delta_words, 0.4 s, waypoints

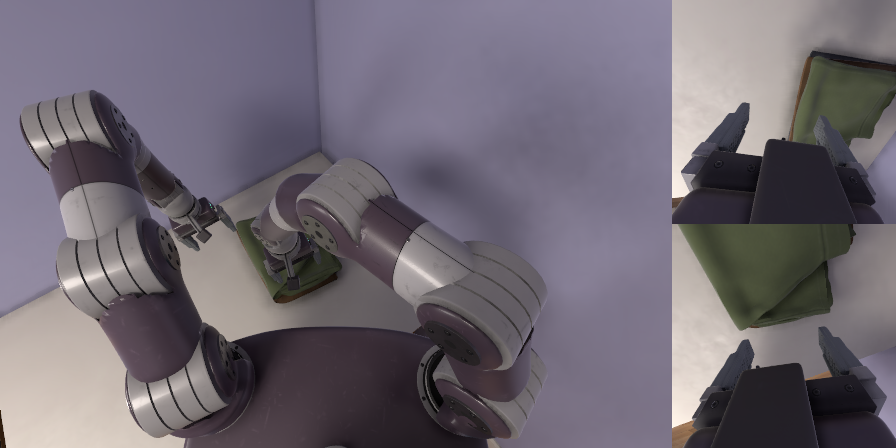R -93 728 329, 10 99 6, 89 -12 44, 94. L -321 729 420, 13 99 8, 86 -15 48, 94. Base. Head 0 58. Camera 1664, 0 85 53, 100 0 0

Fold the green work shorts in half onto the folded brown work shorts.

R right 152 up 33 near 15 tipnear 2 cw 11 tipleft 4 L left 43 up 32 near 92 tipnear 3 cw 6 tipleft 5 B500500500
